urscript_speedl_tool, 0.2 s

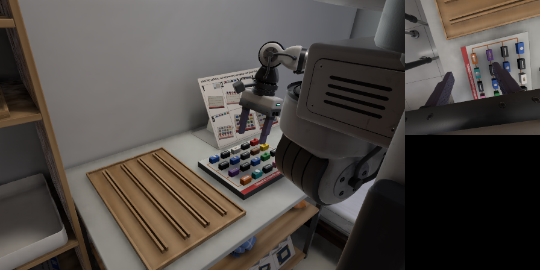R 150 326 655, -16 98 -12, -61 -1 79, 70. Base. Camera 522, 1 45 89, 100 -2 0

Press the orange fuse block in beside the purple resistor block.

speedl(in_tool([0.005, 0.000, -0.009, 0.00, 0.00, 0.00]), a=5)
rq_move(93)
set_base([0.000, 0.000, 0.00])
